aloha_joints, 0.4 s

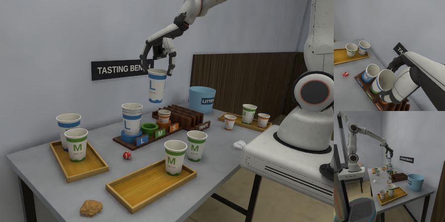R joints -7 1 110 3 39 -32, 617 113 1128, -1 -1 -100, 94 33 -1, 79, tips 21 15 177, 34 116 178, 9 116 178, -14 58 86, -31 57 78. Torso joints 559. Base. Camera -41 828 1271, 61 -73 -31, -75 -65 7
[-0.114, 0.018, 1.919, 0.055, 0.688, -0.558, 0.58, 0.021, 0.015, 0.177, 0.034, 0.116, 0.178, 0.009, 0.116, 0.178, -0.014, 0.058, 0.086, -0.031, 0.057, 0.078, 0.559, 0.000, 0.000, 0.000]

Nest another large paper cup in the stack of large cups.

[-0.226, 0.204, 1.668, 0.010, 0.747, -0.521, 0.47, 0.022, 0.018, 0.177, 0.034, 0.115, 0.178, 0.009, 0.113, 0.178, -0.014, 0.058, 0.086, -0.030, 0.057, 0.079, 0.559, 0.000, 0.000, 0.000]
